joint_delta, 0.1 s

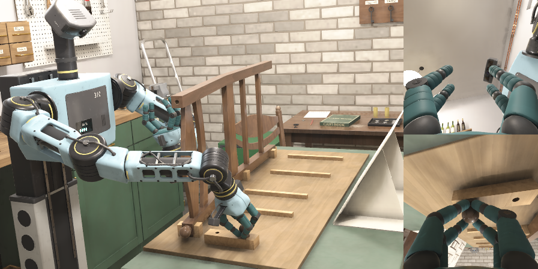R joints 69 14 -60 38 83 -74 -154, 647 -95 62, 10 47 -88, -98 20 0, 1, tips 19 -9 130, 19 9 130, -19 10 130, -19 -11 130. L joints 45 43 -87 111 -145 -107 -76, 286 131 339, -23 0 97, -97 0 -23, 58, tips 19 37 131, 19 -37 131, -19 -37 131, -19 36 131. Torso joints 710. Base. Camera 1145 -1268 599, -44 87 -22, 90 44 -7

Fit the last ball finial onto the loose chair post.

R500500500500500500500499t500505498i500493496m500490496r500511496 L500500500500500500500501t500501500i500500500m500500500r500500500
